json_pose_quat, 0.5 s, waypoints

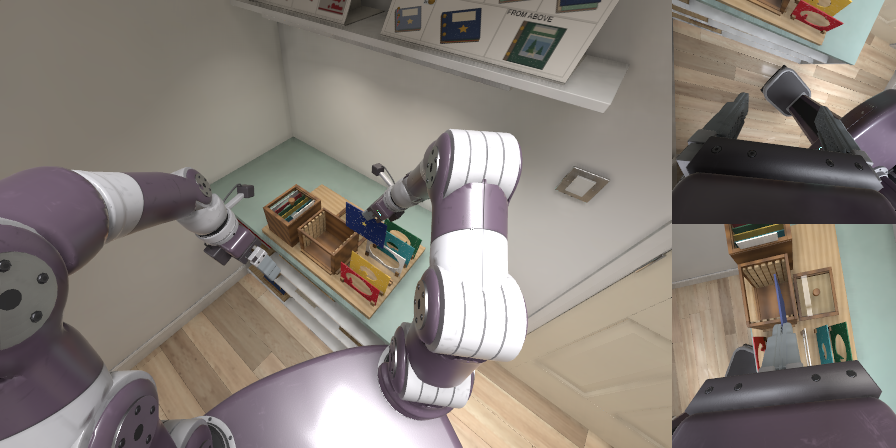R 479 -287 1114, 47 27 -84, 49 -87 0, 1. L 355 36 1211, -3 -26 -96, -80 -58 19, 94. Base. Camera 13 -26 1710, 60 -21 -77, -33 -95 0
{"right": {"position": [0.479, -0.287, 1.114], "rotation": [0.072, -0.927, -0.245, -0.273], "gripper": 0.001}, "left": {"position": [0.355, 0.036, 1.211], "rotation": [0.127, 0.887, -0.442, 0.045], "gripper": 0.094}, "base": [0.000, 0.000, 0.000]}

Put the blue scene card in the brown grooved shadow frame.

{"right": {"position": [0.588, -0.234, 1.102], "rotation": [0.063, -0.932, -0.249, -0.257], "gripper": 0.000}, "left": {"position": [0.356, 0.036, 1.211], "rotation": [0.128, 0.887, -0.442, 0.045]}, "base": [0.000, 0.000, 0.001]}
